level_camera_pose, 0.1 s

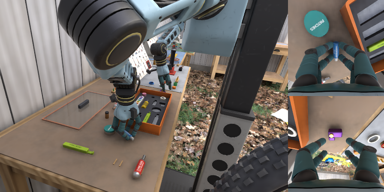R 158 372 963, 31 95 3, -10 0 100, 48, tips 19 -32 131, 19 32 131, -19 32 131, -19 -32 131. L -29 402 535, 7 100 6, 73 -9 67, 10, tips 18 13 131, 19 -13 132, -19 -13 131, -19 13 131. Base. Camera 422, 3 42 91, 100 -8 0
R539593491531595503490500600048t500500500i500500500m500500500r500500500 L493601384507600506573491567010t500500500i500500500m500500500r500500500 B500500500

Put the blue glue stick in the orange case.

Ri500501500m500499500r500501500 L494592386506600507568491573000t500491496i500516493m500512494r500488494
